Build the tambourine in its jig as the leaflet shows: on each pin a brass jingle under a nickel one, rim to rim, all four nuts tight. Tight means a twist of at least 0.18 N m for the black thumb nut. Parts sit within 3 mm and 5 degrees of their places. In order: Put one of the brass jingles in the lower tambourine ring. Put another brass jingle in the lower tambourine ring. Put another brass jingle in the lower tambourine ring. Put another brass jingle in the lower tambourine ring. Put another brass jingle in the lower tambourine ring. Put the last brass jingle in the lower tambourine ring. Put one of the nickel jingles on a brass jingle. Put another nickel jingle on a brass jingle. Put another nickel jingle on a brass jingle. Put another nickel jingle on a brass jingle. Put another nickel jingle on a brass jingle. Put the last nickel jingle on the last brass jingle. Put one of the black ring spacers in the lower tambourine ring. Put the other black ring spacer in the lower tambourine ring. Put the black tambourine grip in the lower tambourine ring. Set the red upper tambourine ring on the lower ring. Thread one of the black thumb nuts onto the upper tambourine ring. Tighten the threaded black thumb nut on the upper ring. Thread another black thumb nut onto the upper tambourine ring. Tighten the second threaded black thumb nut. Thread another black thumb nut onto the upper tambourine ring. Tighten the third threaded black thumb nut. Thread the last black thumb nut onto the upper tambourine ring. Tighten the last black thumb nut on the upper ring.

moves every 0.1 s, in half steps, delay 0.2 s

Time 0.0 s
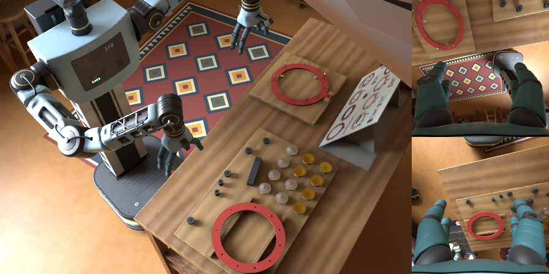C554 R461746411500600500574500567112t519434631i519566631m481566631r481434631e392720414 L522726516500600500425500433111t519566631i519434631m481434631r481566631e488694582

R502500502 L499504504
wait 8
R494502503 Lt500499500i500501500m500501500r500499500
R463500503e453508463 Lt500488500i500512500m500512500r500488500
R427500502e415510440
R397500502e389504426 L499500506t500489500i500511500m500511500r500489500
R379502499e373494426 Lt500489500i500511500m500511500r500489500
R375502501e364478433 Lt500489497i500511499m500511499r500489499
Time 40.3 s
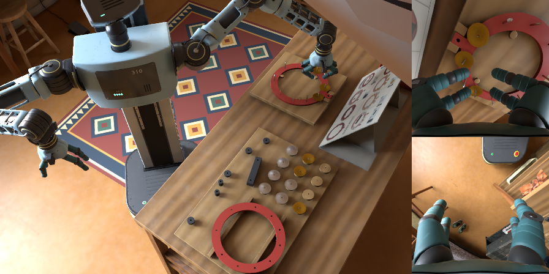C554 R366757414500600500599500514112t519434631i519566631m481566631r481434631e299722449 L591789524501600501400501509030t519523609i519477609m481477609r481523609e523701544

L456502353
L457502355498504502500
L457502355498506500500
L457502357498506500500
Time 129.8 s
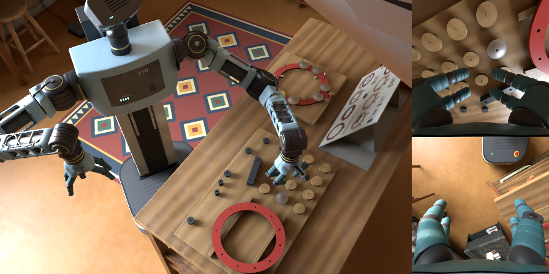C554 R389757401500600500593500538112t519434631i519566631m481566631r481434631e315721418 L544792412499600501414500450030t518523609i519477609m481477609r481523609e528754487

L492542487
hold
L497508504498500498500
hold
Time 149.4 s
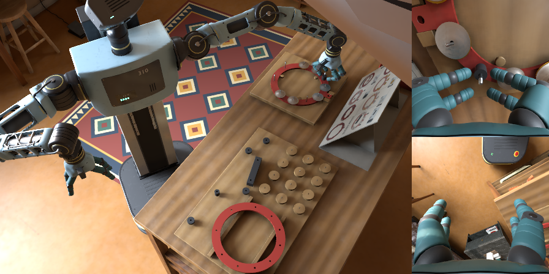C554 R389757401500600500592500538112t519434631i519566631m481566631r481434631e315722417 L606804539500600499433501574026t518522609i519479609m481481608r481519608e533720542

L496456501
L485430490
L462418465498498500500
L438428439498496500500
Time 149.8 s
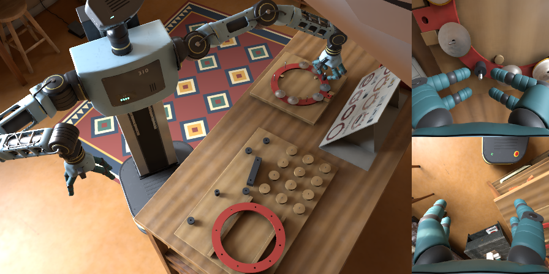C554 R389757401500600500592500538112t519434631i519566631m481566631r481434631e315722417 L606801539500600499433500574028t518522609i519478609m481479609r481522609e533719543

L417450416500494500500
L404472402
L397488395500494502500
L394496392498494502500
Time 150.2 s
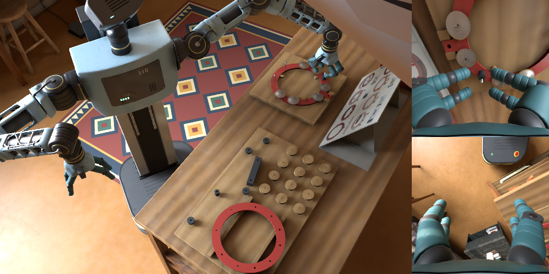C554 R389757401500600500592500538112t519434631i519566631m481566631r481434631e315722417 L597790530501600500431501572028t518522609i519478609m481479609r481522609e527709550

L392500392498494502500
L392500392498494502500
L392500392498494502500
L392502392498494502500
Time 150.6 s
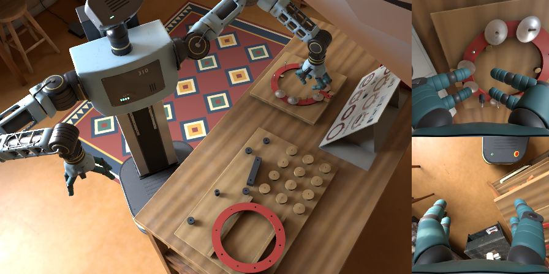C554 R389757401500600500592500538112t519434631i519566631m481566631r481434631e315722417 L582789513501600500429501570028t518522609i519478609m481479609r481522609e522701553

L392502392498494502500
L394502392498494502500
L394502392498494502500
L394502392498494502500
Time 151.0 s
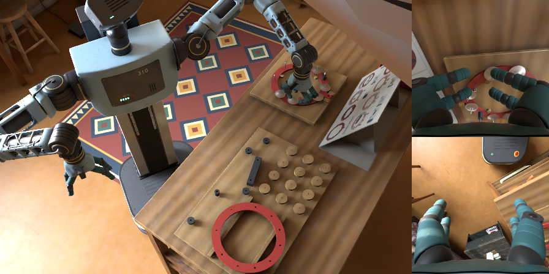C554 R389757401500600500592500538112t519434631i519566631m481566631r481434631e315722417 L566789496501600500427501568028t518522609i519478609m481479609r481522609e521698552

L394502392498494502500
L394502392498494502500
L393502394498494502500
L393500394498494502500
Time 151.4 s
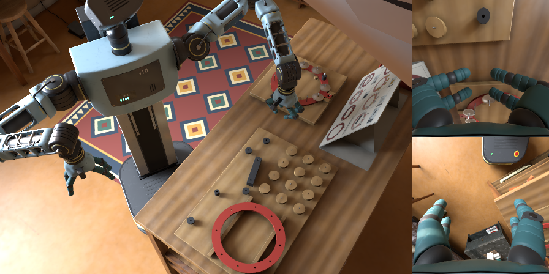C554 R389757401500600500592500538112t519434631i519566631m481566631r481434631e315722417 L550789479501600500424501565028t518522609i519478609m481479609r481522609e525700548

L395500395498494502500
L395500395498494500500
L397500395498494500500
L397500395498494500500
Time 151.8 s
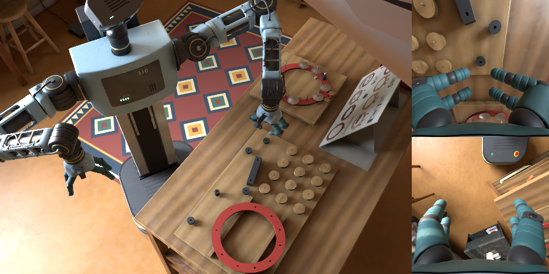C554 R389757401500600500592500538112t519434631i519566631m481566631r481434631e315722417 L533789462500600500422500563028t518522609i519478609m481479609r481522609e533711540

L395500395498494500500
L395500395500494500500e486646341
L394500392498494500500
L394504392498494500500
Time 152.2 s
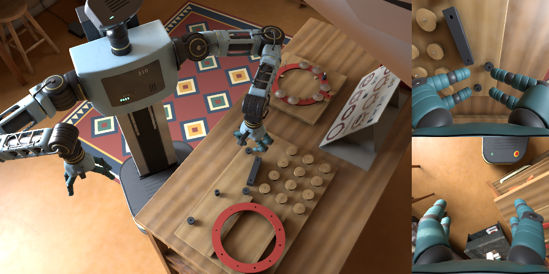C554 R389757401500600500592500538112t519434631i519566631m481566631r481434631e315722417 L518789445500600500420500560028t518522609i519478609m481479609r481522609e538735524

L393508394498494500500e453556342
L395522397498494500500e446538351
L401540401498494500500
L416560418
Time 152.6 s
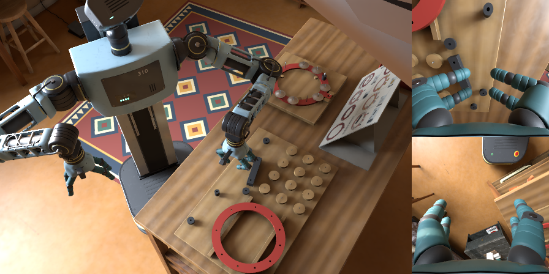C554 R389757401500600500593500538112t519434631i519566631m481566631r481434631e315722417 L502790428500600500418500557028t518522609i519478609m481479609r481522609e534751501

L439576443498496500500
L464570469
L484550488
hold
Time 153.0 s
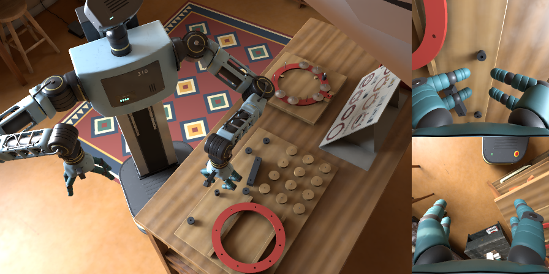C554 R388757400500600500592500538112t519434631i519566631m481566631r481434631e315722417 L490798415500600500416500555028t518522609i519478609m481479609r481522609e526756484

hold
hold
hold
hold
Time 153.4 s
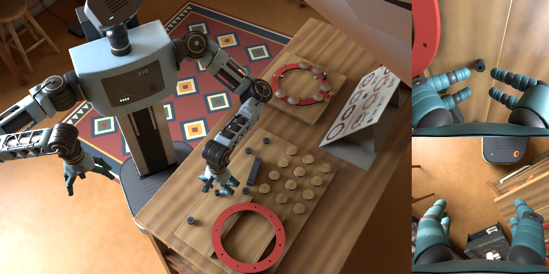C554 R389757401500600500592500538112t519434631i519566631m481566631r481434631e315722417 L488803413500600500416500554028t518522609i519478609m481479609r481522609e524758483

hold
hold
L503500505
hold
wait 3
